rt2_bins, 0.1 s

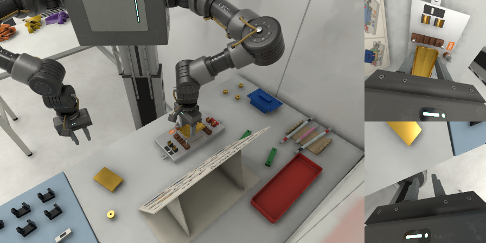R 441 -136 124, 0 0 -100, 46 -89 0, 32. L 357 255 83, 0 0 -100, -78 -62 0, 52. Base. Camera 979 262 797, -68 -3 -73, -2 100 -2

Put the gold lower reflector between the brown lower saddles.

0 128 128 128 128 128 128 180 128 128 125 128 128 128 159 128 128 128
